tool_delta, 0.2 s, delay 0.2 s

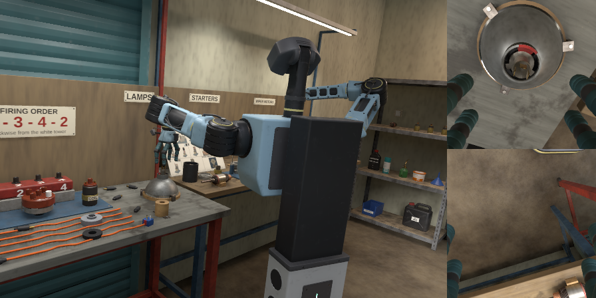R 325 224 1473, 0 100 0, -91 0 -41, 112, tips 19 -66 131, 19 66 131, -19 66 131, -19 -66 131. L -222 338 1453, 0 100 0, 39 0 92, 83, tips 19 50 131, 19 -50 131, -19 -49 131, -19 49 131. Base. Camera 507, 2 18 98, 100 -9 0

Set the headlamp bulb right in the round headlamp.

R500500500 L498499522500500500477t500487500i500512500m500512500r500488500 B500500500
